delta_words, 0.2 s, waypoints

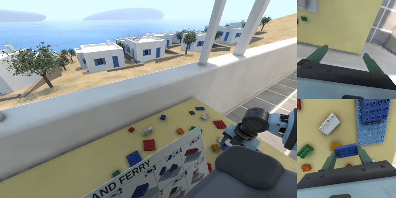R 388 510 281, -1 100 1, 56 2 -83, 62. L -490 179 15, 0 100 1, -86 0 -51, 110. Base. Head -31 37. Camera 577, 0 60 80, 100 0 0

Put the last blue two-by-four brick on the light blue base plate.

R right 47 down 2 near 27 cw 2 close 9 L right 0 B500500500
